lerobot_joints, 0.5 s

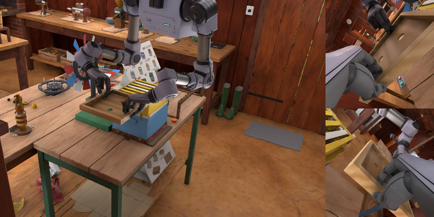R joints -10 7 124 65 -98 -87, 326 -116 303, 20 36 -91, -25 92 30, 10, tips 14 35 123, 21 58 125, 5 60 125, -12 42 56, -28 39 52. L joints -19 -1 129 47 -77 -75, 355 117 300, 36 -22 -91, -25 91 -32, 10, tips 14 -35 124, 21 -59 125, 5 -60 125, -12 -43 56, -28 -40 51. Torso joints 788. Base. Camera 1176 1013 962, -68 -58 -46, -68 73 8
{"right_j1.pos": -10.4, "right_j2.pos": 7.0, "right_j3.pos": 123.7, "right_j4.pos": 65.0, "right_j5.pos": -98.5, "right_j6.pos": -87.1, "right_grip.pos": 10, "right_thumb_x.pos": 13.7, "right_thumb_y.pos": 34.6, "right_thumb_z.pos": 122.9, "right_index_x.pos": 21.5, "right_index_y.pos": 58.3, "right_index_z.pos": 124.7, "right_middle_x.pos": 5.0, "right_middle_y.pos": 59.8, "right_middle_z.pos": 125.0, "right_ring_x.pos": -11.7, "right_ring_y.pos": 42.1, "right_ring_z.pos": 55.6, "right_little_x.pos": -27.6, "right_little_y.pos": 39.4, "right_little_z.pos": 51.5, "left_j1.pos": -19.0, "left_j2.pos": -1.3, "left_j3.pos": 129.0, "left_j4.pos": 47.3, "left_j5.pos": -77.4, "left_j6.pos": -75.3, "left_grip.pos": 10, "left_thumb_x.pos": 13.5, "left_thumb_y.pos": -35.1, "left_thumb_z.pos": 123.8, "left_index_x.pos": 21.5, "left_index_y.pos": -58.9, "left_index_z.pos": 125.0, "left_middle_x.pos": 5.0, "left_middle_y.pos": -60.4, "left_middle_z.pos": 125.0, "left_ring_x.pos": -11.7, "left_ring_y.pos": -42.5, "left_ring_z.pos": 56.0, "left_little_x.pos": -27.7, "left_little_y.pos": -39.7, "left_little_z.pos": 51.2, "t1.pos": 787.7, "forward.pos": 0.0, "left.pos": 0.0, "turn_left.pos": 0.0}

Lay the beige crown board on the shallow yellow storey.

{"right_j1.pos": -10.6, "right_j2.pos": 7.1, "right_j3.pos": 123.6, "right_j4.pos": 65.2, "right_j5.pos": -98.3, "right_j6.pos": -87.2, "right_grip.pos": 0, "right_thumb_x.pos": 19.0, "right_thumb_y.pos": 67.1, "right_thumb_z.pos": 106.3, "right_index_x.pos": 20.5, "right_index_y.pos": 41.5, "right_index_z.pos": 117.6, "right_middle_x.pos": 5.0, "right_middle_y.pos": 42.1, "right_middle_z.pos": 116.0, "right_ring_x.pos": -11.6, "right_ring_y.pos": 42.2, "right_ring_z.pos": 55.6, "right_little_x.pos": -27.2, "right_little_y.pos": 38.7, "right_little_z.pos": 51.8, "left_j1.pos": -19.2, "left_j2.pos": -1.3, "left_j3.pos": 129.0, "left_j4.pos": 47.6, "left_j5.pos": -77.2, "left_j6.pos": -75.4, "left_grip.pos": 0, "left_thumb_x.pos": 20.5, "left_thumb_y.pos": -68.1, "left_thumb_z.pos": 107.7, "left_index_x.pos": 20.5, "left_index_y.pos": -42.9, "left_index_z.pos": 118.0, "left_middle_x.pos": 5.0, "left_middle_y.pos": -42.7, "left_middle_z.pos": 116.1, "left_ring_x.pos": -11.6, "left_ring_y.pos": -42.5, "left_ring_z.pos": 55.9, "left_little_x.pos": -27.3, "left_little_y.pos": -39.1, "left_little_z.pos": 51.4, "t1.pos": 787.8, "forward.pos": -63.4, "left.pos": -24.4, "turn_left.pos": 0.0}
